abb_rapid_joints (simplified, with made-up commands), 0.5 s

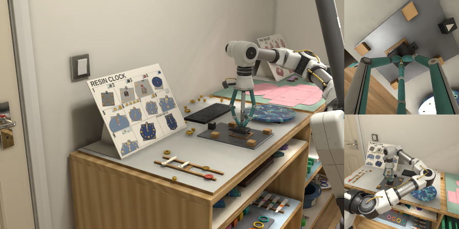R joints 128 45 -87 108 -72 102 -54, 510 -124 896, 0 0 -100, 48 -88 0, 2, tips 0 -8 198, 6 3 199, -7 3 199. Torso joints 129. Base. Camera -227 1236 1418, 60 -74 -30, -78 -63 0
MoveAbsJ [127.5,44.8,-86.5,107.9,-71.9,101.7,-53.5], v10, fine, tool0;
g_MoveTo 2.4;
Set_thumb [0.0,-8.1,198.5];
Set_index [6.2,3.4,198.7];
Set_middle [-6.9,3.4,199.3];
Set_torso [128.6];
Set_base [0.0,0.0,0.0];

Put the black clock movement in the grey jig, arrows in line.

MoveAbsJ [129.7,41.7,-88.2,110.2,-75.2,103.1,-45.5], v30, fine, tool0;
g_MoveTo 0.0;
Set_thumb [0.0,1.8,194.7];
Set_index [-5.6,-3.6,193.0];
Set_middle [7.3,-6.1,193.1];
